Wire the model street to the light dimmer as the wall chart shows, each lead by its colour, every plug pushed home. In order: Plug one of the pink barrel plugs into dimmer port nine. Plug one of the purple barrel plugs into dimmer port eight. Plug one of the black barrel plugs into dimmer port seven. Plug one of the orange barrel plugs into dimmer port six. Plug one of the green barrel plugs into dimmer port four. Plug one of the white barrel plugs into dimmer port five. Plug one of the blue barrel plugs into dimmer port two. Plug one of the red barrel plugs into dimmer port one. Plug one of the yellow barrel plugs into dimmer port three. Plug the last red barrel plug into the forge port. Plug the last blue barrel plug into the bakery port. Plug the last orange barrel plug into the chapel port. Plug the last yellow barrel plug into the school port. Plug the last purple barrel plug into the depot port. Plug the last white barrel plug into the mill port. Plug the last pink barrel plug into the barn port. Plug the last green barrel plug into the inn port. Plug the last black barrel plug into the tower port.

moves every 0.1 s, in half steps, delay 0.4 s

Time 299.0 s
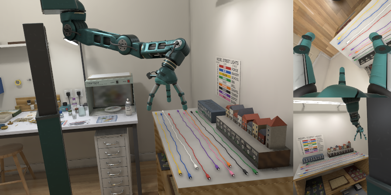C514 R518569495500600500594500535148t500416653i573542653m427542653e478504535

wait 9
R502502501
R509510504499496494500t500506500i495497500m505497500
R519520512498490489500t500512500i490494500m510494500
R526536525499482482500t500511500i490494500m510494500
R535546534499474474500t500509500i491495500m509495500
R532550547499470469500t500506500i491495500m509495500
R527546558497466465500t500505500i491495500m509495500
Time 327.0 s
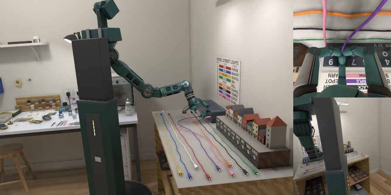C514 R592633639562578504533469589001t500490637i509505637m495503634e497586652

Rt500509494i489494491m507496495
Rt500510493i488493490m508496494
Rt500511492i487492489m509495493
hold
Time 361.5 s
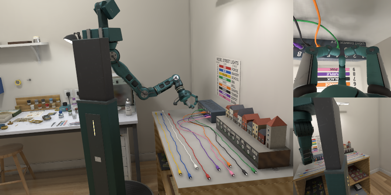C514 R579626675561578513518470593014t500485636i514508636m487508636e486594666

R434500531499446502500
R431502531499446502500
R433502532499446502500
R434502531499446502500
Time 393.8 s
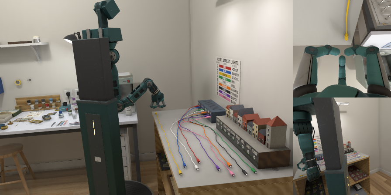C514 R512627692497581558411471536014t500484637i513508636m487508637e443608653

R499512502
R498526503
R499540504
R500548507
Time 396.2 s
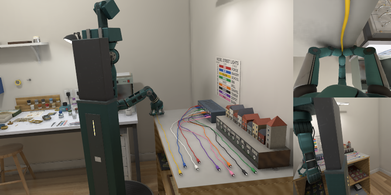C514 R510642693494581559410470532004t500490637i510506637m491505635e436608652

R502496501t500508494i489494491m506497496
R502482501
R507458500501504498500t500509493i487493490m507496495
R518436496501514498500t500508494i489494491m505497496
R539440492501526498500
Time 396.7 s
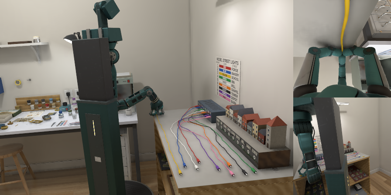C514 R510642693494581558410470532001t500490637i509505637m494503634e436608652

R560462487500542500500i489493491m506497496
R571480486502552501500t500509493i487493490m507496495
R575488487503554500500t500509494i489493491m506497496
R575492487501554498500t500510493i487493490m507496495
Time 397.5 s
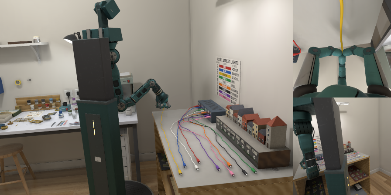C514 R529627689521580556433470568001t500490637i509505637m495503634e448608655

R575500487501554498500
R577502488501556498500t500510493i487493489m507496494
R577504488501556498500t500509494i488493491m506496496
R577506488501554498500t500510493i487493489m507496494
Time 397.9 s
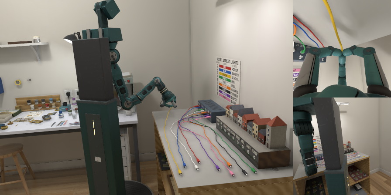C514 R546626686543579543465470589001t500490637i509505638m495503634e458606658

R578508489501554498500t500511492i486492488m509495493
R574512491501546498500i485491487
R568518493500532500500
R555520497500518500500
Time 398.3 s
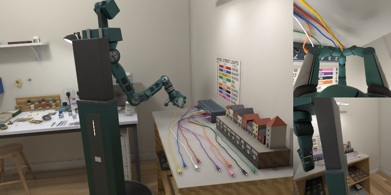C514 R563627682558578523504469595001t500490637i509505638m495503634e471602664

R540520500
R524514501
R510506500
Rt500510493i487492489m508496494
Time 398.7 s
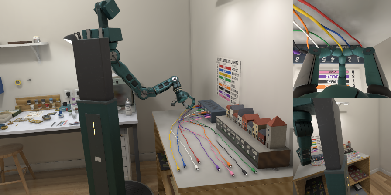C514 R579630680562578506531469590001t500490637i509505638m495503634e486593670

Rt500509494i489494491m506497496
hold
R502502501
R509504502
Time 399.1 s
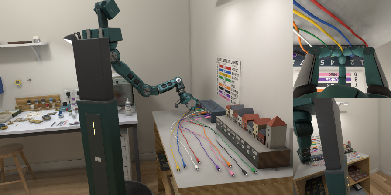C514 R584633680563578505532468589001t500490637i509505638m495503634e492589671

R513504502
R516502502
R516498502
R517494500
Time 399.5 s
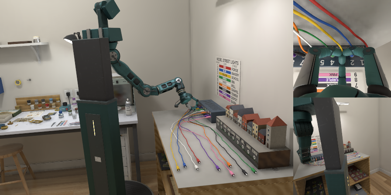C514 R584633680563578505532468589001t500490638i509505638m495503634e492589671

R523494502t500510493i487493490m507496495
R532492504t500511492i486492488m508495493
R533492503t500512491i485491487m509495492
hold
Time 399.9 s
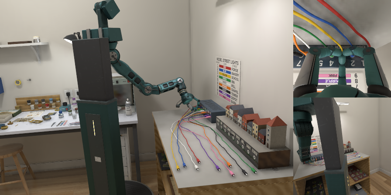C514 R587634681562578505532469589001t500490638i509505638m495503634e494586672

R516498502
R506500502
R499500502
R494502501
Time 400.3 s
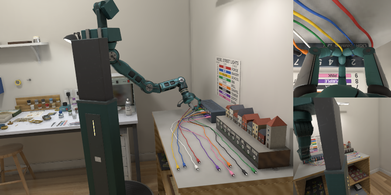C514 R589633681561579505533469589001t500490637i509505638m495503634e497583673

hold
R494502501
hold
hold
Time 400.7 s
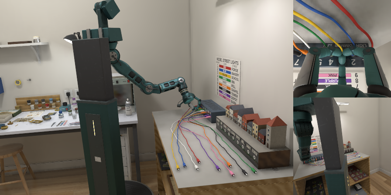C514 R589633681563578505532468589001t500490638i509505638m495503634e496584672

Rt500510492i487492488m508495493
Rt500504495i494496493m502499497
Rt500497498i502501497m495503501
Rt500494499i505503498m492505502
Rt500494500i505503500
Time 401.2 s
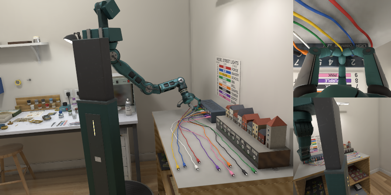C514 R589633681563578505532468589000t500491638i509505638m495503634e496585672

Rt500495501i505503502
Rt500496501i504502502
Ri503502501m498501501
R498492499
R494478498t500499500i502501501m498501502
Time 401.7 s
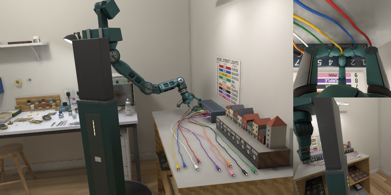C514 R588633681563578505532468589011t500485636i512507635m488507635e495585672

R481458498500500497500
R464440498500500490500t500502500i499499500m500500501
R455434493504506481500m500500499
R454432488511516473500
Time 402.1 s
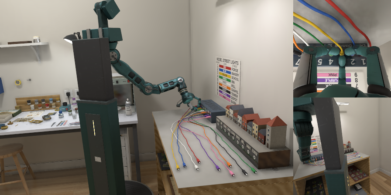C514 R588632681563578505532468589016t500483637i515508636m487508636e495585672

R466440482517526468500
R488454479524534468500
R505466476527538471500
R511470473527540471500
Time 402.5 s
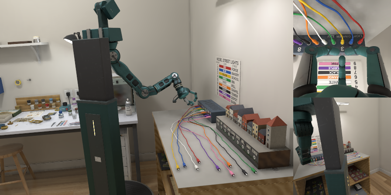C514 R580619680570571505532463587015t500484637i514508637m486508637e488591671

R508474473527540471500
R502474471528540473500
R499474469528540473500
R497476468528540473500
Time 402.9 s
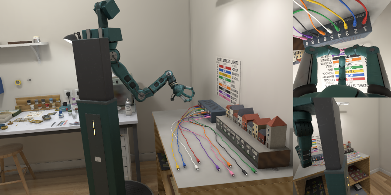C514 R578610675583555497540444572015t500484637i514508637m486508636e481596669

R493478467529542475500
R490480467529542475500
R487484468528540476500
R483488467528540476500
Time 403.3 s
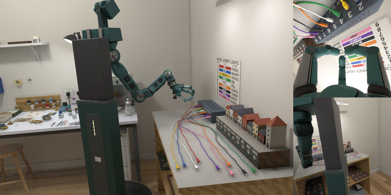C514 R579603668590538478543420542015t500484637i514508637m486508636e480597668

R478490466531540476500
R477492468531540476500
R474494468530542477500
R473498469531542479500
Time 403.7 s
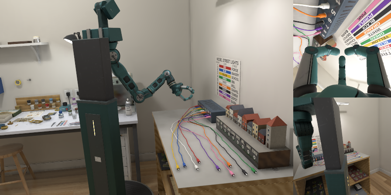C514 R577599660586528458535407510015t500484637i514508637m486508636e479598667

R471500473531542479500
R468502476532540481500
R464506478532540481500
R464508481532542481500
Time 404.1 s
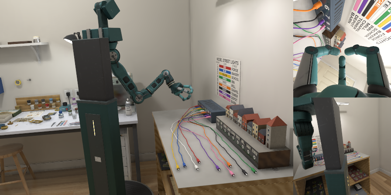C514 R571597652574526439517404479015t500484637i514508637m486508636e477599666

R465512483532542481500
R466512489532542481500
R463516492533542483500
R462516497535542484500
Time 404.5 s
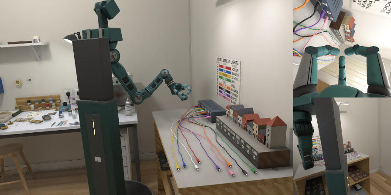C514 R563598647557533425493411455015t500484637i514508637m486508636e476599665

R463518499535542484500
R463520502535542484500
R465520506534540485500
R466520512535540487500
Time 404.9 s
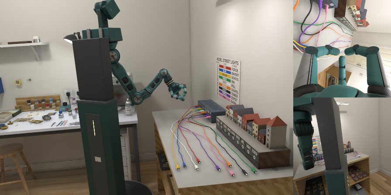C514 R555602644538546420465427441015t500484637i514508637m486508636e476600664

R469518514535540487500
R470518517532540487500
R474516515528534489500
R480514513523526492500
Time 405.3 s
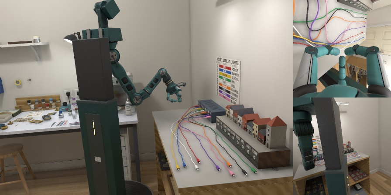C514 R547606645520563425439448440015t500484637i514508637m486508636e474601663

R488508506514516495500
R496504502
hold
hold
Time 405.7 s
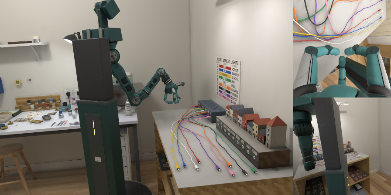C514 R540611649508578438420468449015t500484637i514508637m486508636e473601662

hold
B500500503
B498500513
B495500527
R497498500 B493500539
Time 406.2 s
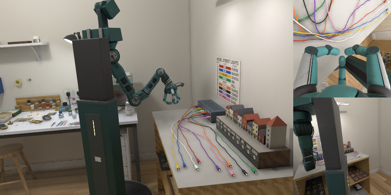C514 R539612650506581441418471452015t500484637i514508637m486508636e472602662

R497498500 B491500548
R499500502 B489499558
R499500502 B488499565
B488499569
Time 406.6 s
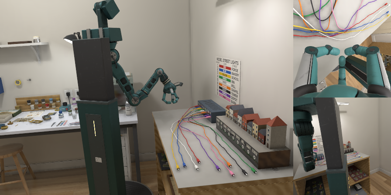C514 R538612655509581442421470447015t500484637i514508637m486508636e471602663

R500500500502500501500 B488499571
B488499571
B488499568
B490499562
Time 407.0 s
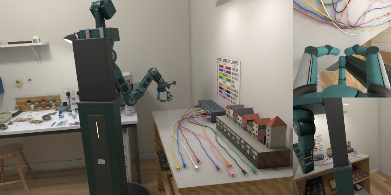C514 R530611670520581444432471433015t500484637i514508637m486508636e463602665

B491499554
B493499544
B495499532
R501500498 B498499519
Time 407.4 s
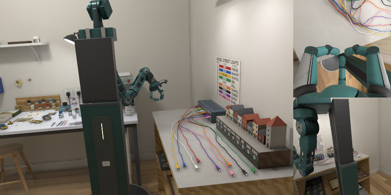C514 R520611684530581449446471421015t500484637i514508637m486508636e454602666

B499499508
B494499502
B486499502
B476500498
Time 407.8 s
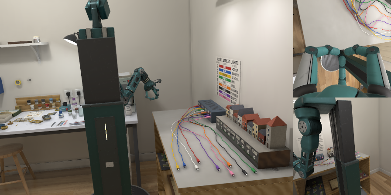C514 R511611691536581454457471415015t500484637i514508637m486508636e449602665

R500498493 B468500493
B460500491
B454501491
B447501490
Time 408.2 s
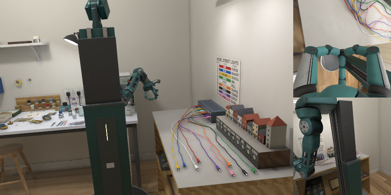C514 R510612690537581455459470414015t500484637i514508637m486508636e448602663

B442501492
B438502493
B434502493
B431502495
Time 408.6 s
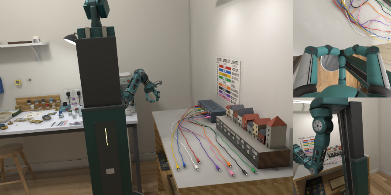C514 R513612671537581455459470414015t500484637i514508637m486508636e450602646

B430502497
B430502498
B430502499
B431502501
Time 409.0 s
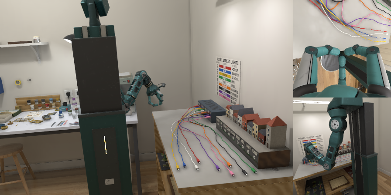C514 R516612647537581454458471414015t500484637i514508637m486508636e454602620

B434501502
B437501503
B443501502
B449501501
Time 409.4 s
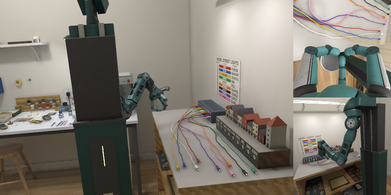C514 R521612612536581454457471414015t500484637i514508637m486508636e458602589

B455501502
B461501502
B468501502
B477501502
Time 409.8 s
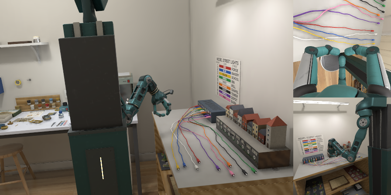C514 R524611585536581454457471414015t500484637i514508637m486508636e461602562

B486501502
B494501501
B499501494
B500501481
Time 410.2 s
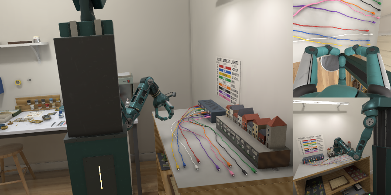C514 R525611569536581454457471414015t500484637i514508637m486508636e463602545

R501500498 B500501465
B500501452
R502500497500502500500 B500501442
R501500498 B500501435
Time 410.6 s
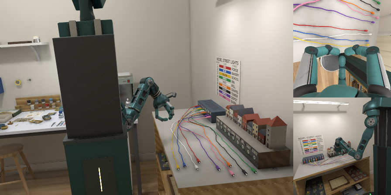C514 R526612567536581454457471415015t500484637i514508637m486508636e463602541

B500501429
B500501425
B501501424
B501501427
